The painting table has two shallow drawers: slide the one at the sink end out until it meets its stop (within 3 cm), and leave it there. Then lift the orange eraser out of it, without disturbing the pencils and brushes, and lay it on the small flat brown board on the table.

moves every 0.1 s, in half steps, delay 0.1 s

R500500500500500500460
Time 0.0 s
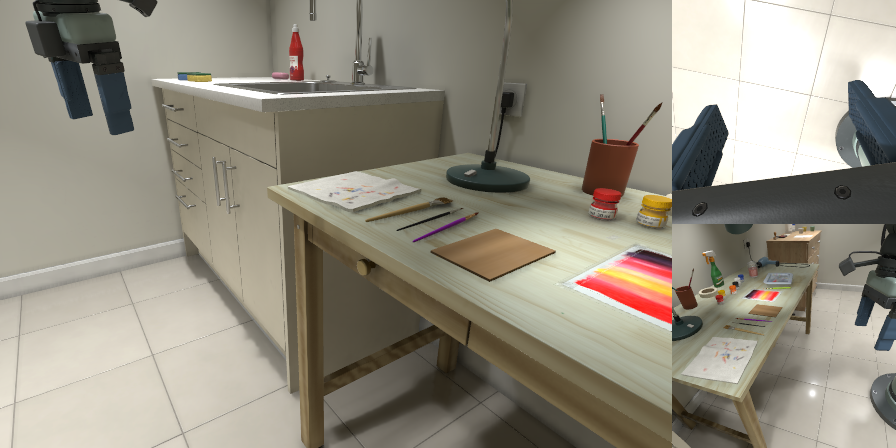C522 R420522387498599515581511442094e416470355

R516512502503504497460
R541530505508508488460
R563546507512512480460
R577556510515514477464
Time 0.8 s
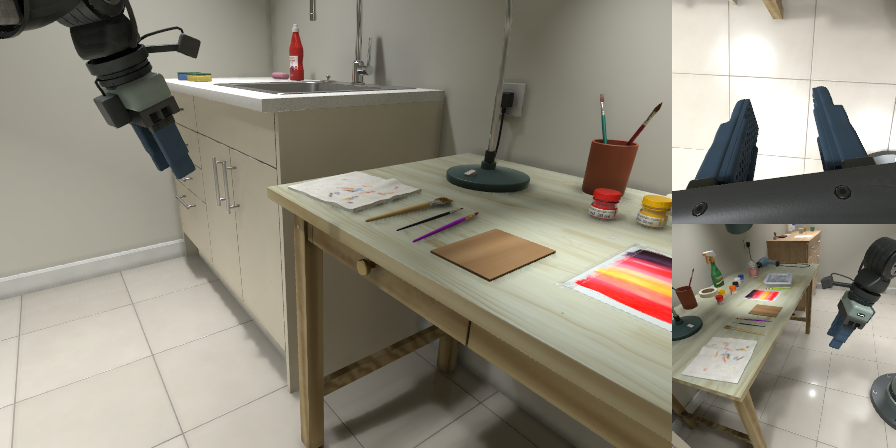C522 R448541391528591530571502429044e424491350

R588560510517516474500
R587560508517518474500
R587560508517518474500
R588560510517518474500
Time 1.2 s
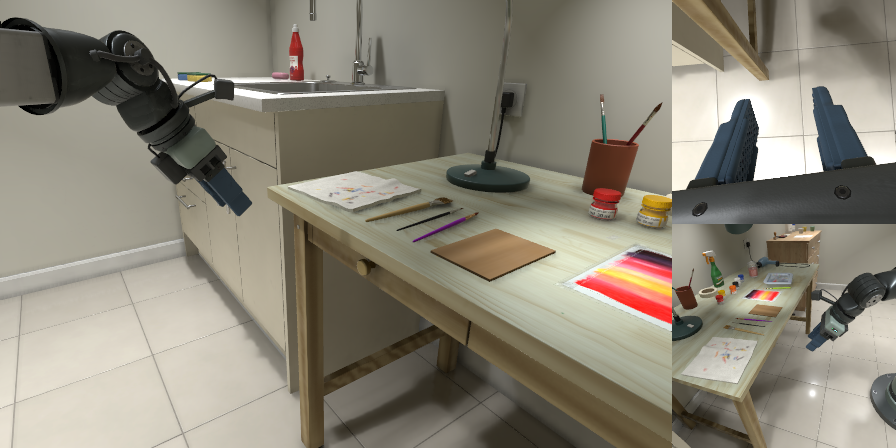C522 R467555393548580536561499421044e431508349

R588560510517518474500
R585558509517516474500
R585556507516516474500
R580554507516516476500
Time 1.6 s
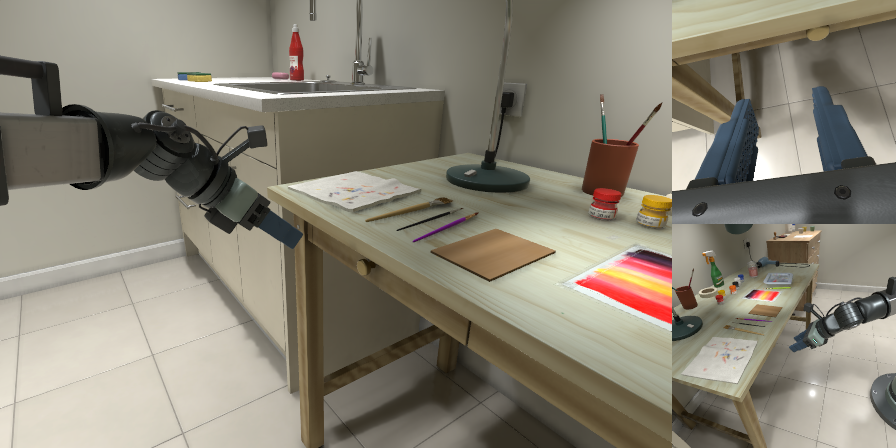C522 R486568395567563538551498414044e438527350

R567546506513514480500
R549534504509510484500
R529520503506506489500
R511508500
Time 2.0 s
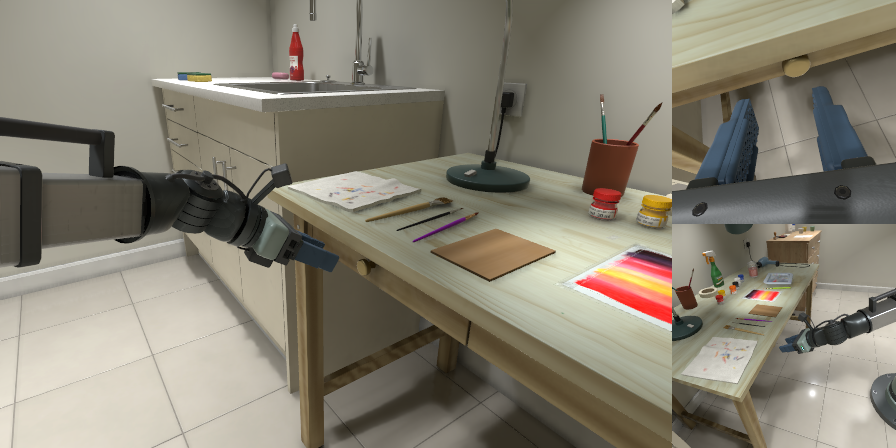C522 R497576396577551537544500410044e443539353

R502502499500502500500
hold
hold
R513506501501502497500
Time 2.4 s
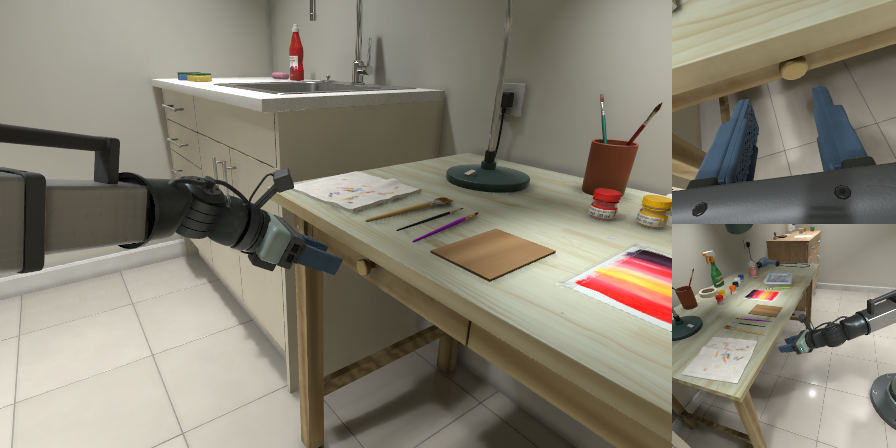C522 R497576396577551537543500410044e443540353

R535516506504504494500
R549524509503506492500
R552526512503506492500
R546524514502504495500
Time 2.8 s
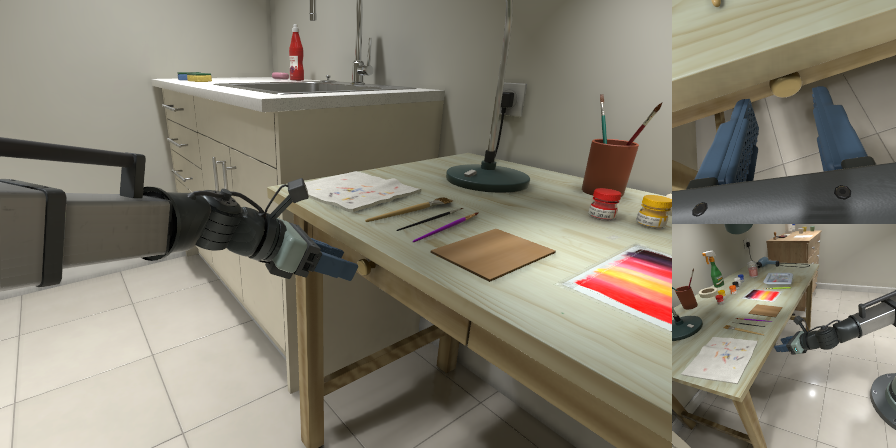C522 R507580398581546535540500408044e450546356

R537520513
R523512508
hold
hold
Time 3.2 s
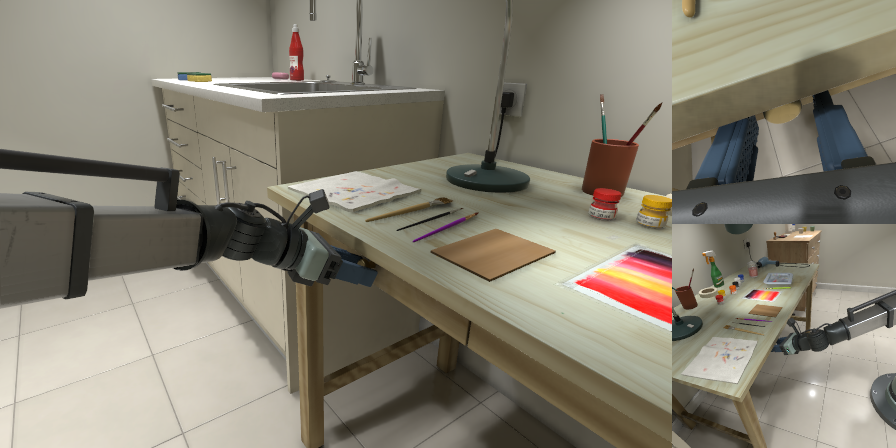C522 R512583400582546535539500408044e454549359

hold
R500500500
R500500500500500500460
R500500500500500500460
R500500500500500500460
R500500500500500500460
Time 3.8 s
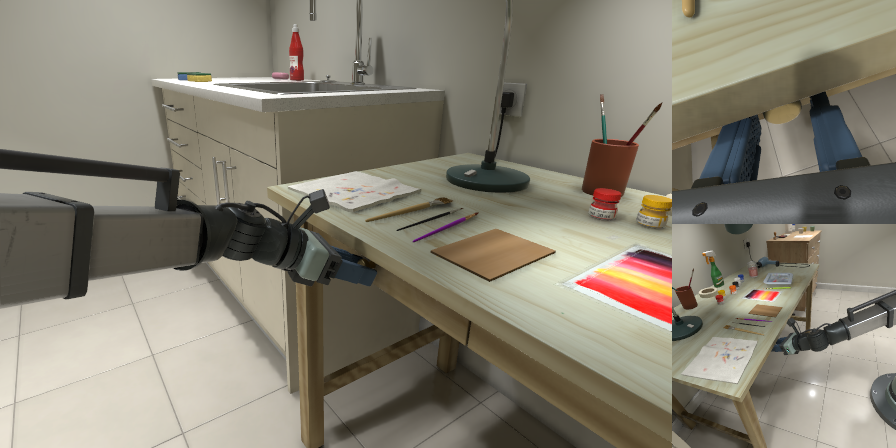C522 R512583400582546535539500408031e454549359

hold
hold
R499500496
R490500491
R476500482
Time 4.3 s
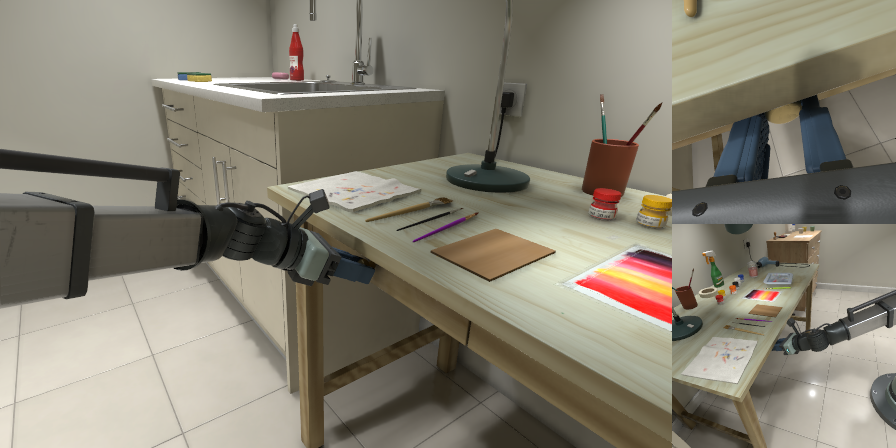C522 R512583400582545535539500408027e454549359

R452500465
R434500453
R423500447
R416500441
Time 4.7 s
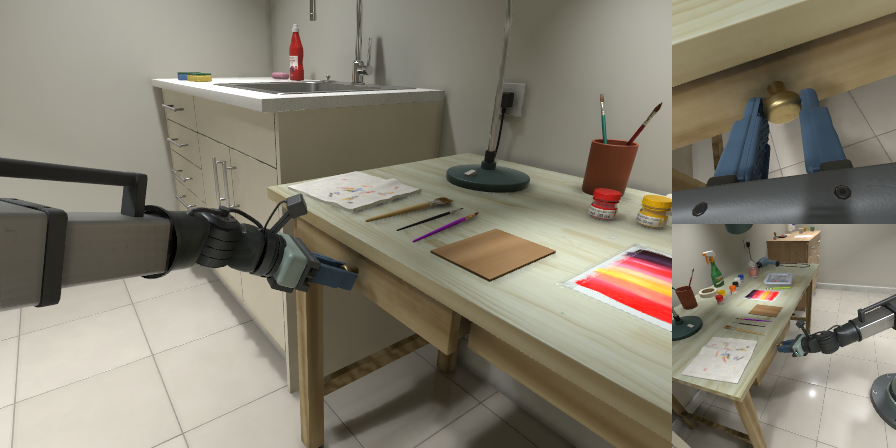C522 R501583392582545535539500408027e444549351

R414500440
R413500438
R414500440
R414500440
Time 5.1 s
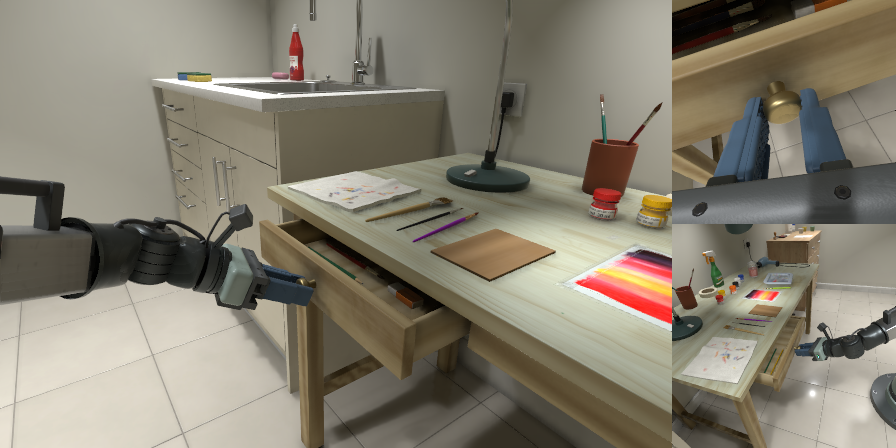C522 R484583381582545535539500408027e428548339

R416500441
R416500441
R414502440
R414502440
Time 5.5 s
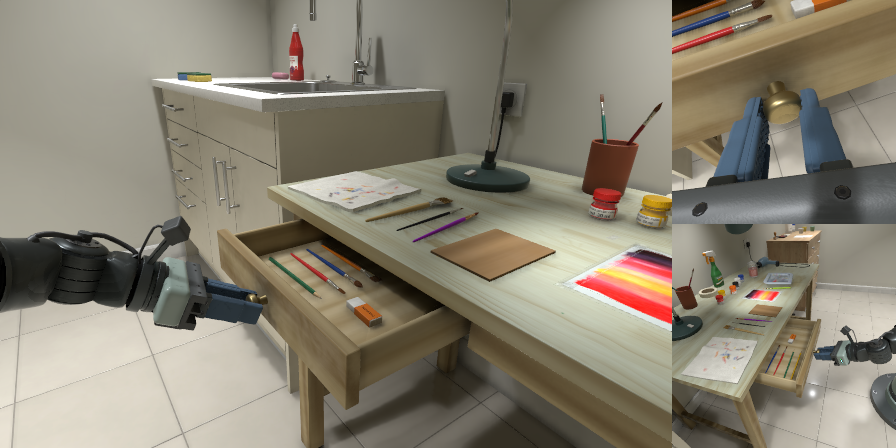C522 R467583369583545534538500408027e413548327

R422502445
R428502449
R437502456
R449500464
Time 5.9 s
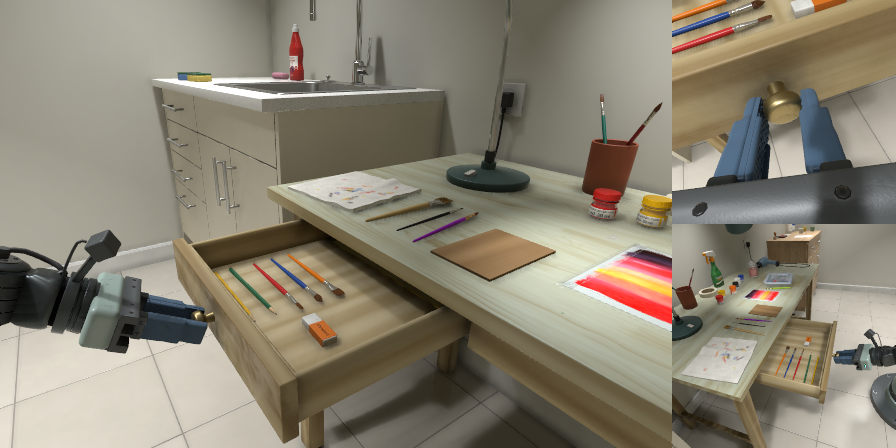C522 R453583359583544534538500408027e401547317

R463500472
R472500479
R481500486
hold
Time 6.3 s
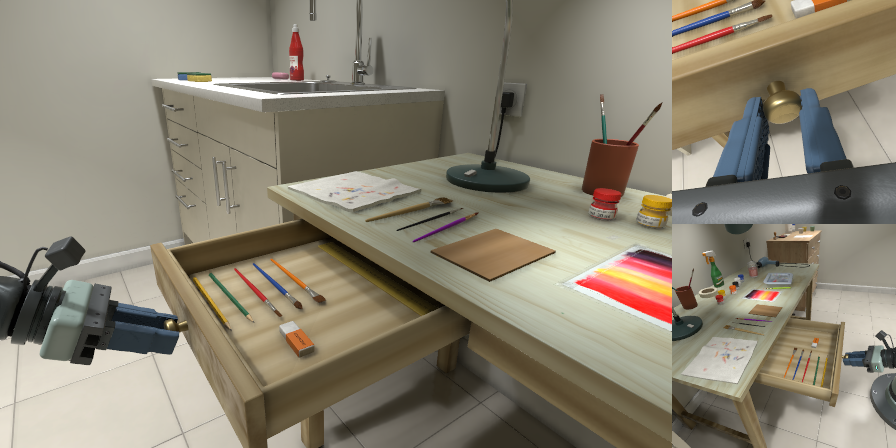C522 R448583356582545535539500408027e398546314

hold
R489500489499500503540
R489500489499500503540
R489500489499500503540
R489500489498500501540
R489500489500500500540
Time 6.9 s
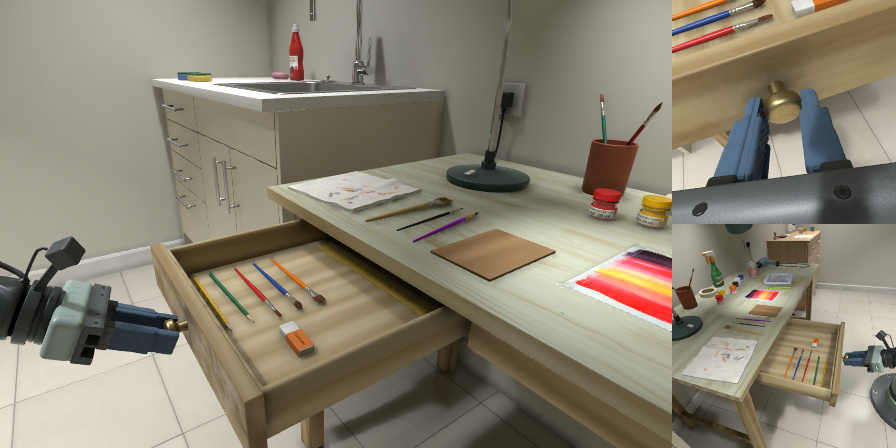C522 R447583355582545534539500408036e397546313

R497500497501500502540
R501502502501500502535
hold
hold
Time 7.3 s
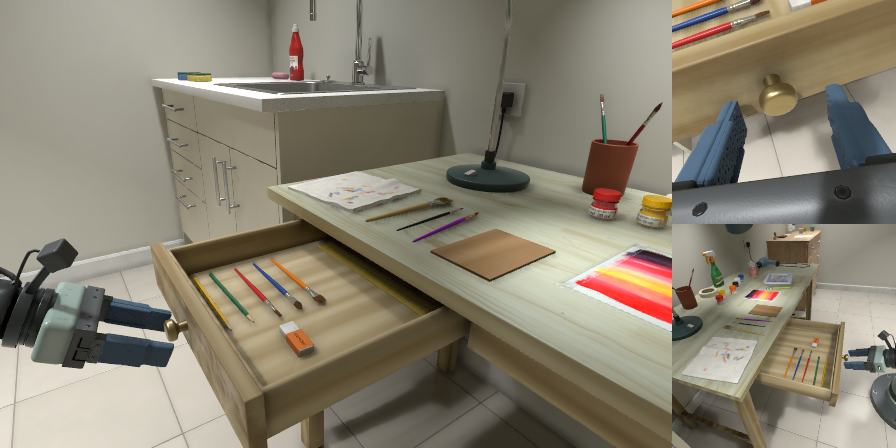C522 R447583355582545535539500408072e397546313

R500500500
R499496498
R496476495498508501500
R493452492498518501500
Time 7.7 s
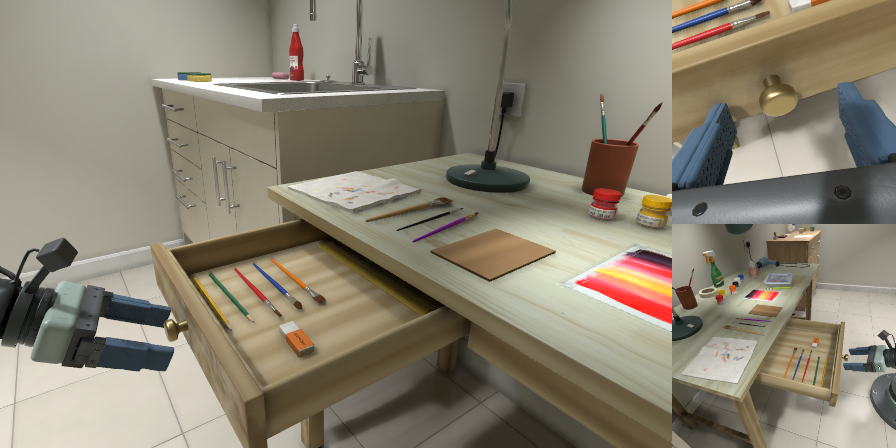C522 R446581354583546533537500407080e396544313

R496430491498526505500
R506420489494528513500
R536430494493518520500
R568450499493504525500
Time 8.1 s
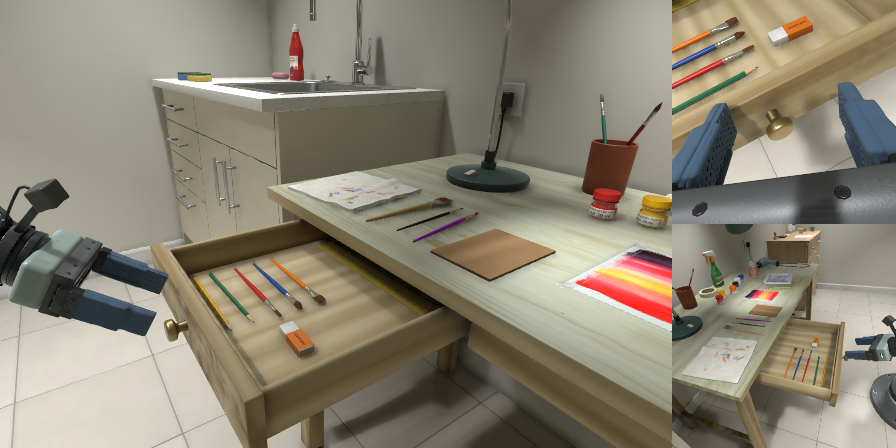C522 R449566353582554516520499402080e398528319

R583474503493490526500
R584496505494478524500
R579512505496472521500
R574518503493472520500
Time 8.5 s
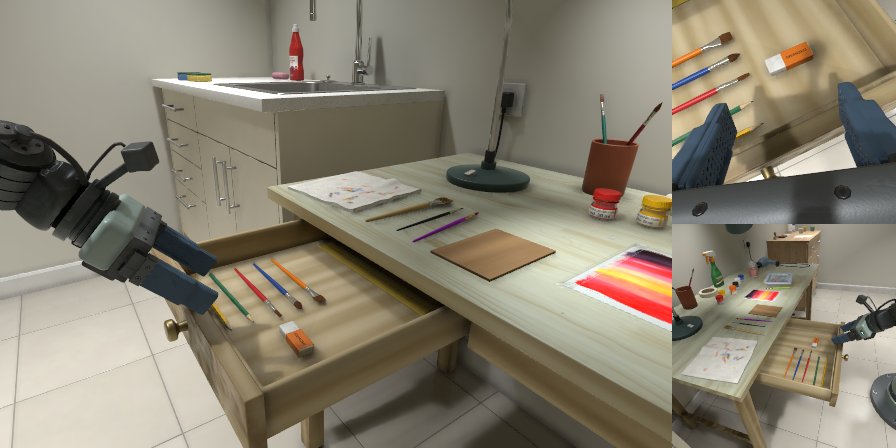C522 R467564354568570523533499406080e419519317

R570524502493472520500
R559526502494474517500
R548524502494480513500
R533520502495486509500
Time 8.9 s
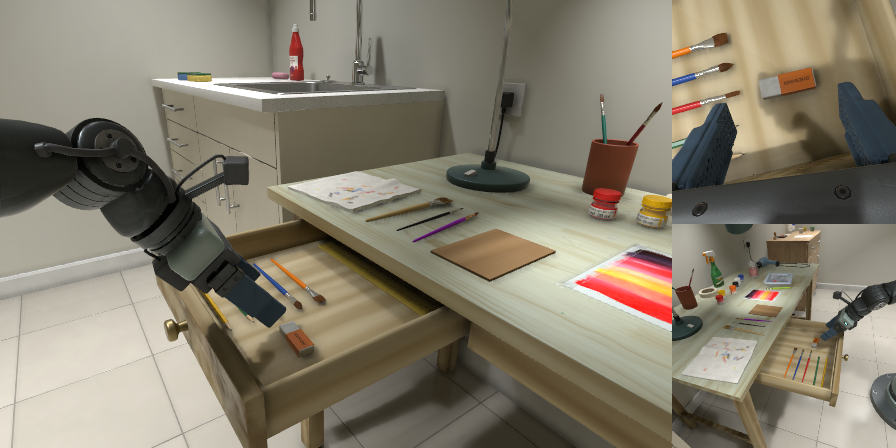C522 R480569354553579531550500414080e438519315

R517512500496492506500
hold
hold
R500500500
R503502501
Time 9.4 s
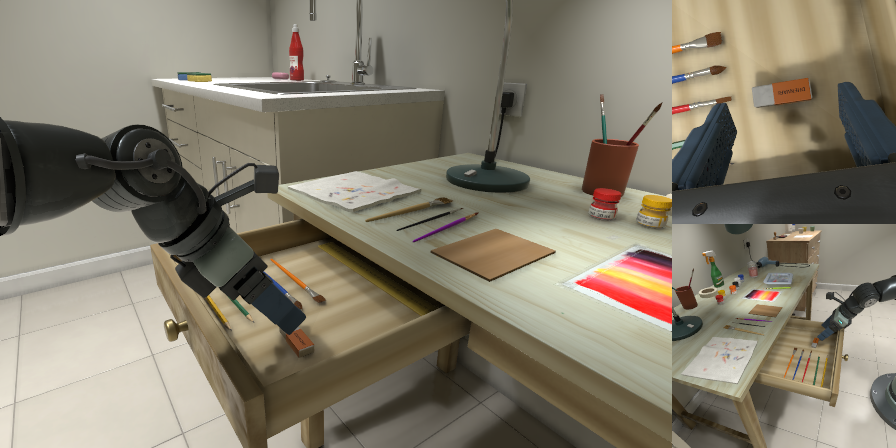C522 R483571354549581531553500416080e441519315

R507518508
R515538516
R520550518
R520548518
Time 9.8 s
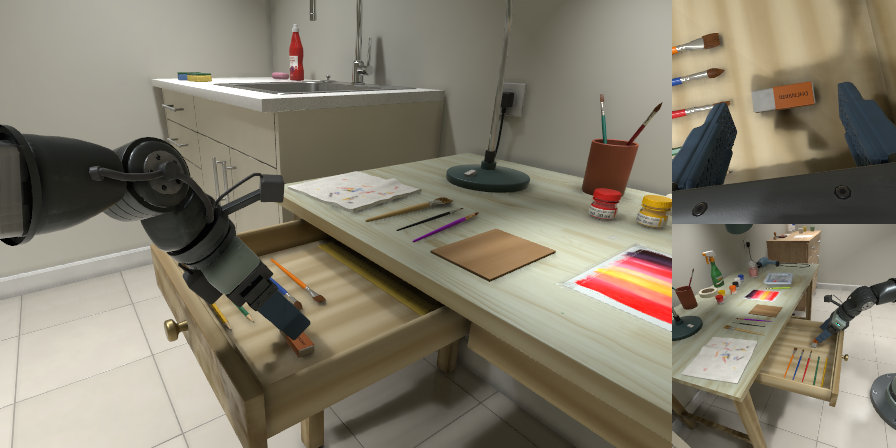C522 R485576357549581531553500415080e444526318

R517542515
R515532511
R509518505
hold
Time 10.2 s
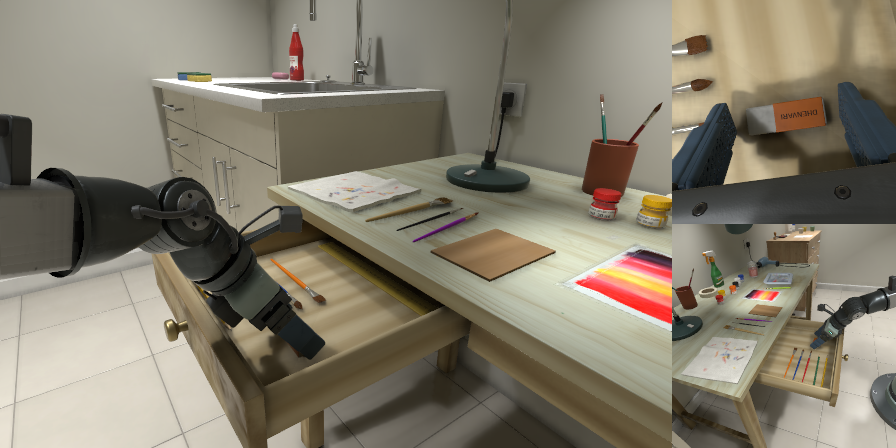C522 R489585359549581531553500415080e447532321

hold
R500500500500500500460
R500500500500500500460
R500500500500500500460
hold
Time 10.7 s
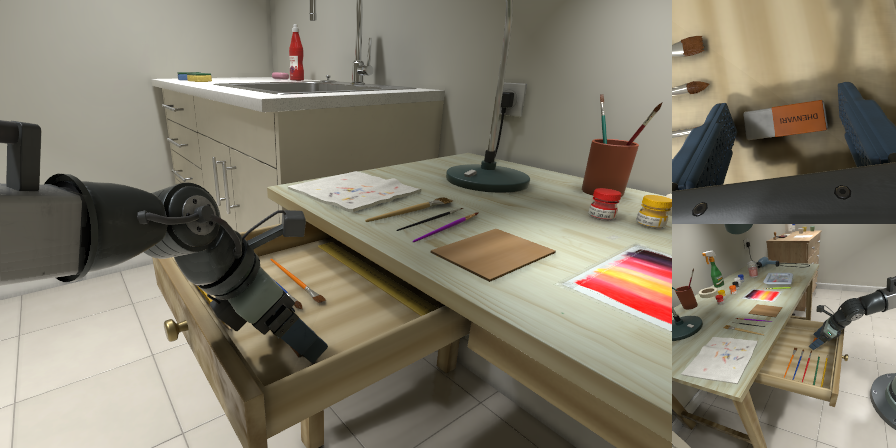C522 R489585359549581531553500415071e447532321

R500500500500500500460
R500500500500500500460
R500498500500500500490
R503480501500500500490
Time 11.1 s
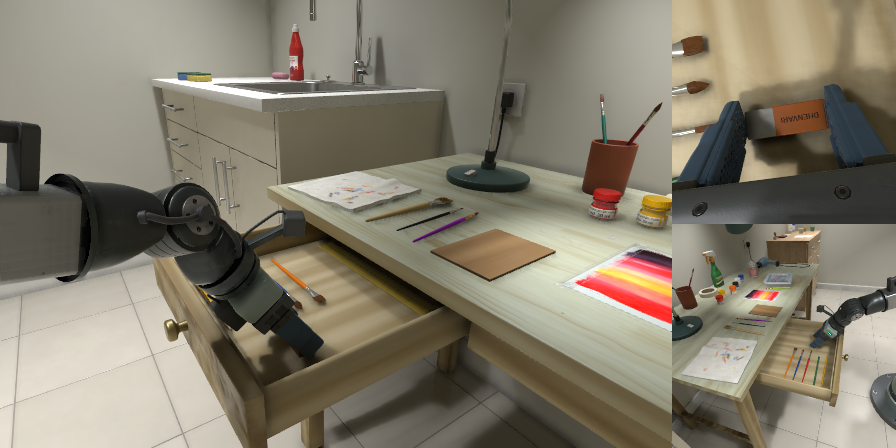C522 R489585359549581531553500415061e447532321

R508456503500500500490
R526434507
R548422513
R570428519
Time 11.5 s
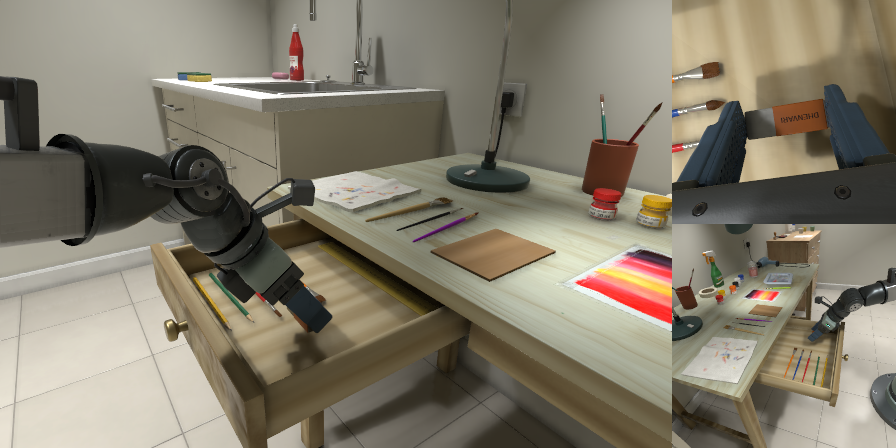C522 R494572361549581531553500415061e452521323

R585440524
R590448526
R592450526
R594456525
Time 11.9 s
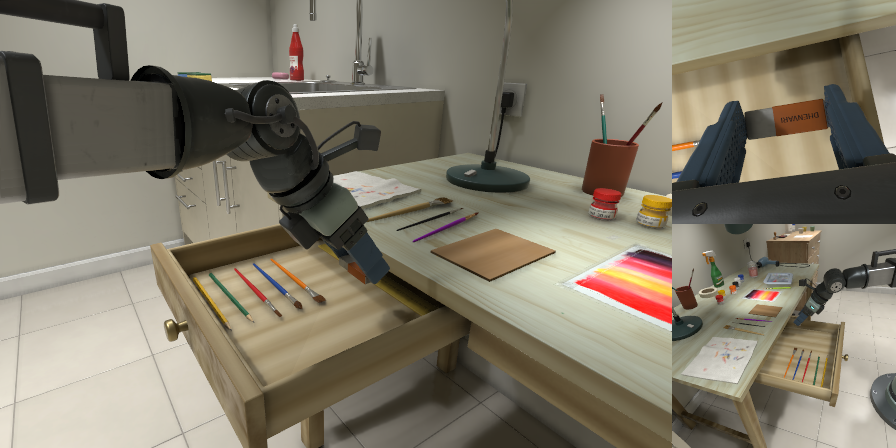C522 R514559367549581531553500415061e470510329

R597462528
R599472527
R602478528
R595484527
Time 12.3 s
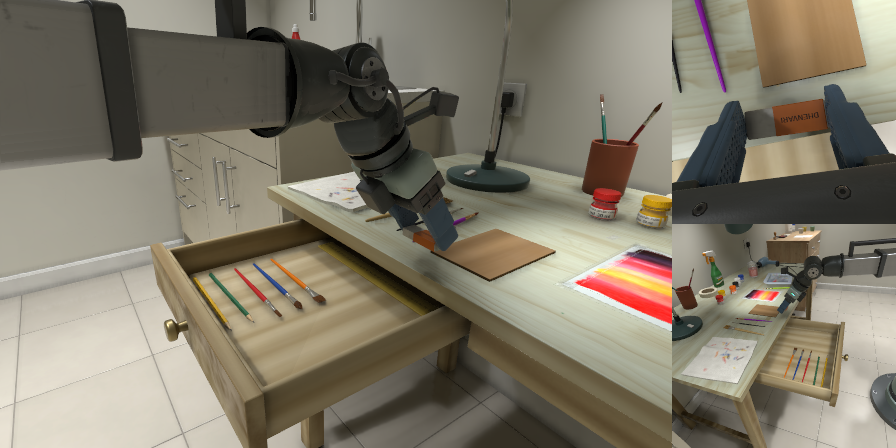C522 R536552373549581531553500415061e490505337

R589490525
R575492522
R556494516
R527496509
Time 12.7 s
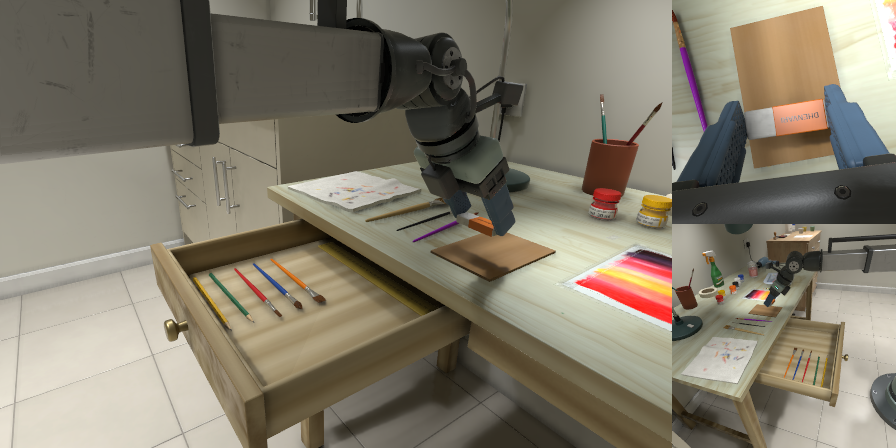C522 R552551378549581531553500415061e506503342

hold
hold
hold
R506516504
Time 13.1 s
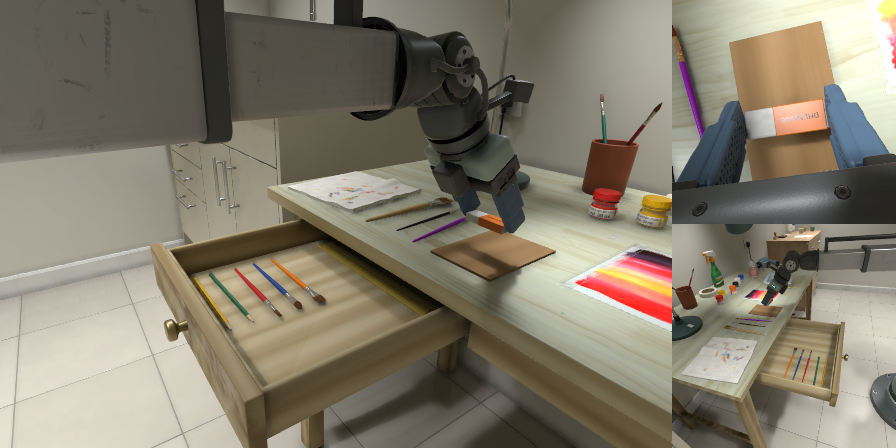C522 R553550378549581531553500415061e507503343

R514532509
R514538509
R512538508
R509530505
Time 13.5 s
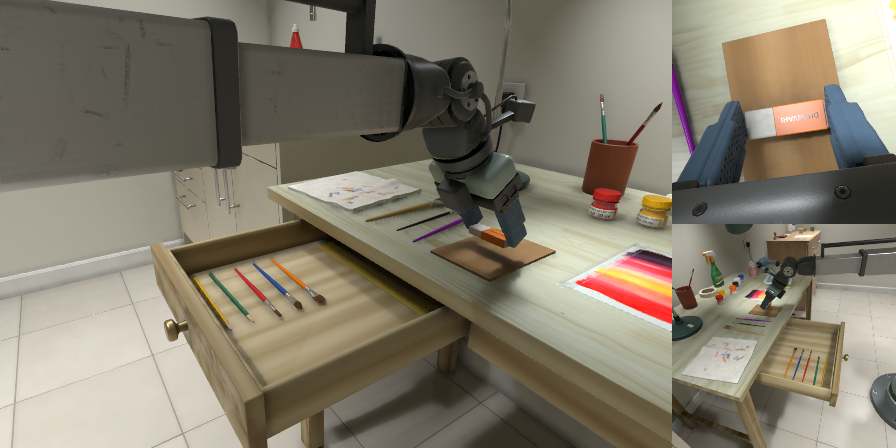C522 R556558380549581531553500415061e510510345

R506522504
R503512501
hold
R500500500
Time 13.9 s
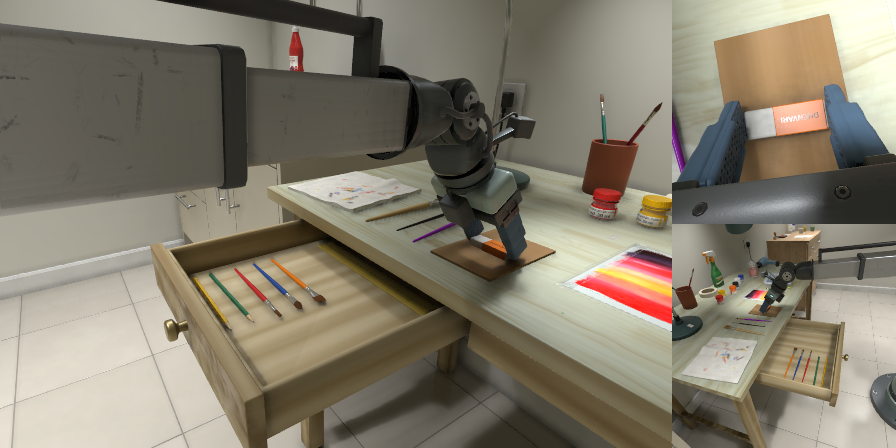C522 R557561381549581531553500415061e510513345

hold
R500500500500500500523
hold
hold
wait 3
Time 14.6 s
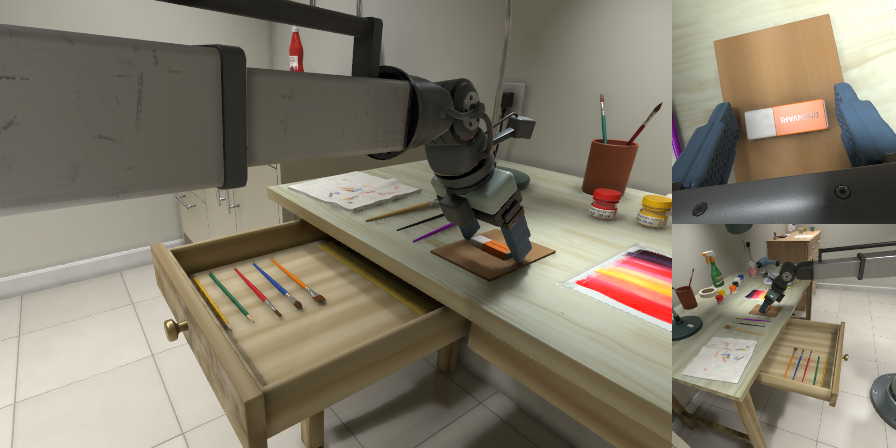C522 R557561380549581531553500415084e510513345

R500496500
R491476495
R482452488501500497500
R468432480504500494500
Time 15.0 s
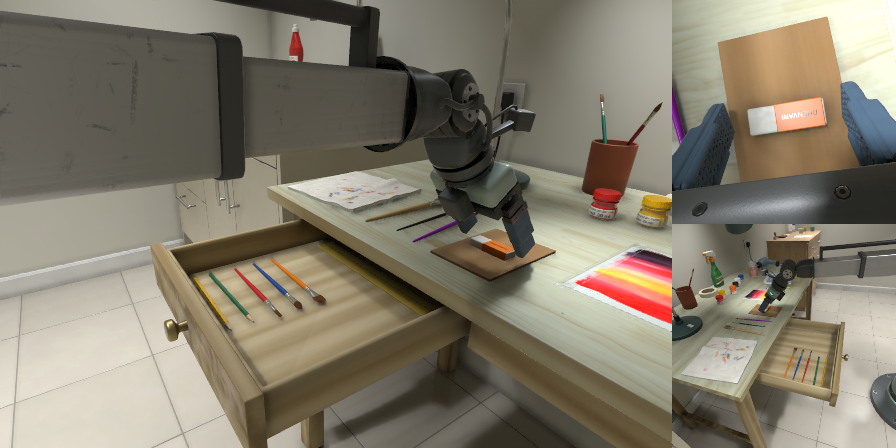C522 R555556379550581532553500415084e508508344

R457420474505500491500
R449420469506500489500
R449428469508500488500
R457442474506500489500
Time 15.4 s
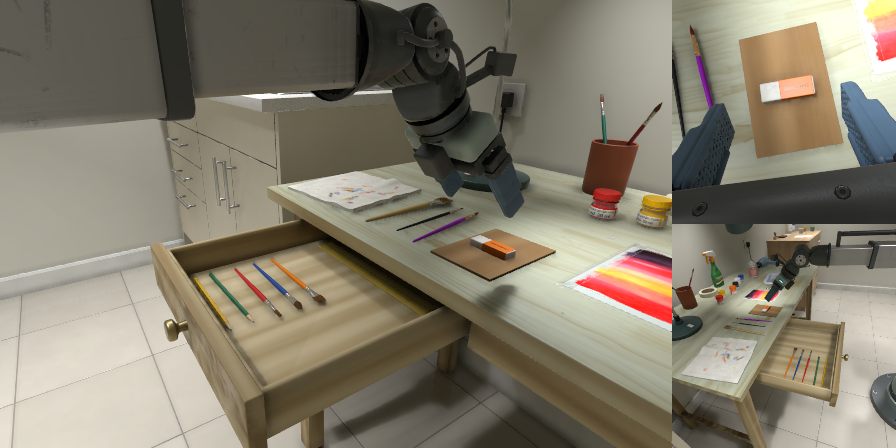C522 R544539373556575535553500415084e495496335

R471456481505500491500
R486478491
hold
hold
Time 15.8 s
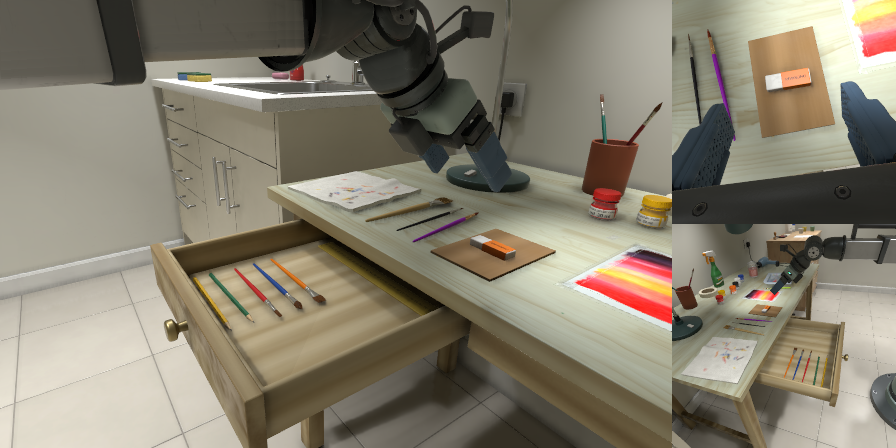C522 R540533370559572537553500415084e489493331

hold
hold
hold
hold
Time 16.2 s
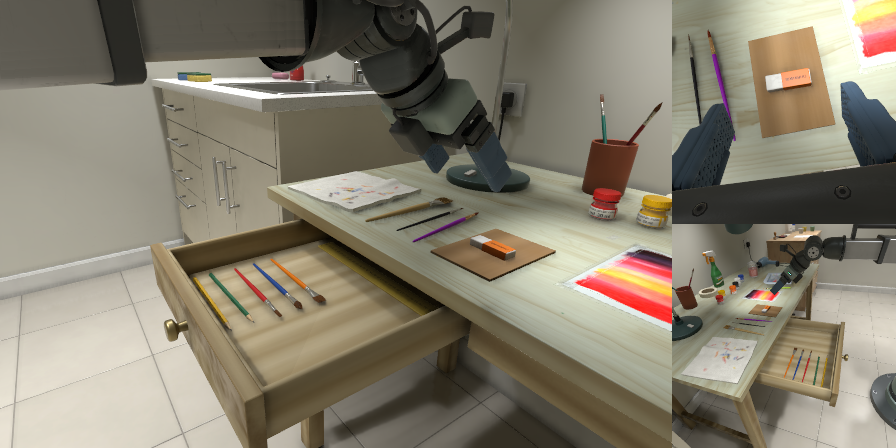C522 R540533370559572537553500415084e489493331

hold
hold
hold
hold
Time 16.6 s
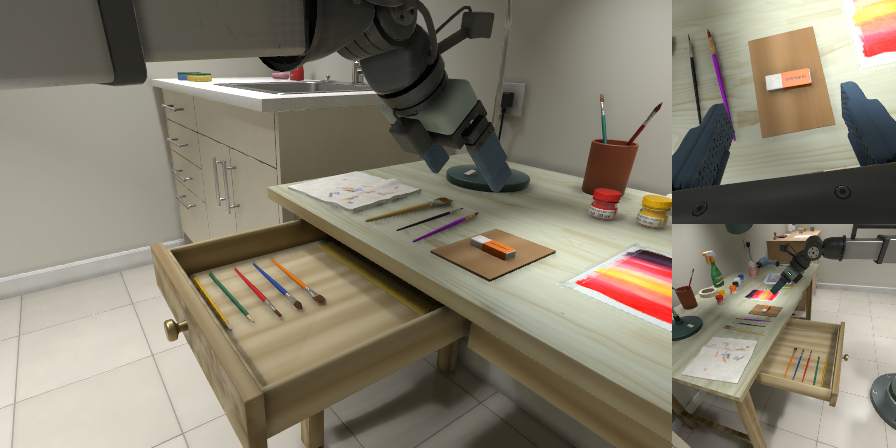C522 R540533370559572537553500415084e489493331

done
